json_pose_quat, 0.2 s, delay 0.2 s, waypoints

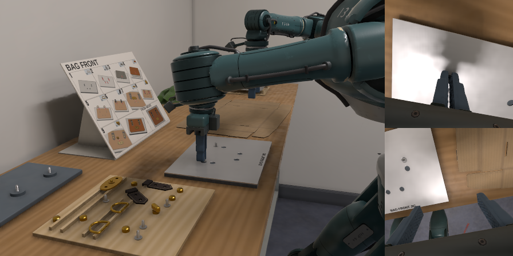R 331 -270 166, 0 0 -100, 0 -100 0, 92. L 432 -31 31, 0 1 -100, -1 -100 -1, 5. Base. Camera 186 831 371, 29 -92 -28, -95 -30 -1
{"right": {"position": [0.331, -0.270, 0.166], "rotation": [0.002, -1.000, 0.000, -0.001], "gripper": 0.092}, "left": {"position": [0.432, -0.031, 0.031], "rotation": [0.003, -1.000, 0.004, 0.000], "gripper": 0.005}, "base": [0.000, 0.000, 0.000]}

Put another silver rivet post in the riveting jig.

{"right": {"rotation": [0.000, -1.000, 0.000, 0.000]}, "left": {"position": [0.431, -0.031, 0.028], "rotation": [0.003, -1.000, 0.002, -0.002], "gripper": 0.000}}
